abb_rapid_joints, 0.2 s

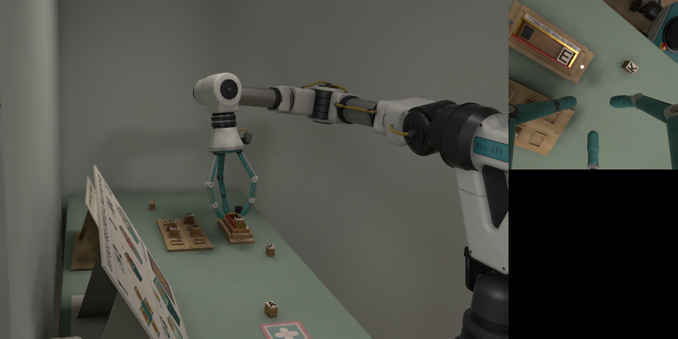R joints -5 88 16 98 -80 97 104, 412 -459 898, -7 20 -98, 10 98 19, 50, tips 0 -32 200, 27 16 199, -27 16 200. Torso joints 266. Base. Camera 911 639 1331, -43 -86 -26, -90 43 8
MoveAbsJ [-5.4,88.2,16.3,97.6,-79.5,97.0,103.6], vmax, fine, tool0;
g_MoveTo 50.5;
Set_thumb [0.0,-31.7,200.0];
Set_index [27.4,15.8,199.5];
Set_middle [-27.5,15.6,199.6];
Set_torso [266.3];
Set_base [0.0,0.0,0.0];

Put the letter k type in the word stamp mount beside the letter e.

MoveAbsJ [-3.3,80.5,21.4,104.7,-86.6,104.5,92.9], vmax, fine, tool0;
g_MoveTo 50.7;
Set_thumb [0.0,-31.9,200.0];
Set_index [27.7,16.0,199.5];
Set_middle [-27.3,16.3,199.5];
Set_torso [264.2];
Set_base [-0.1,0.1,0.0];
